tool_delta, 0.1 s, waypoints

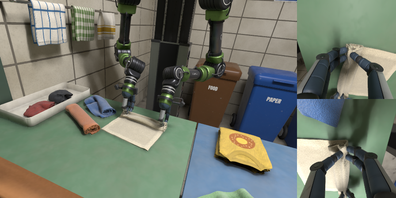R -72 440 775, 0 100 -1, 36 1 93, 6, tips 0 -17 146, 12 8 147, -12 4 147. L 107 442 688, -1 100 -1, -36 -1 -93, 6, tips 0 17 145, 12 -7 147, -12 -6 148. Base. Camera 1273, 4 43 90, 100 -8 0

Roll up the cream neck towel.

R502499492483501500494t500512496i500488495m500491496 L502493492518501500494t500487495i500511495m500511495 B500500500
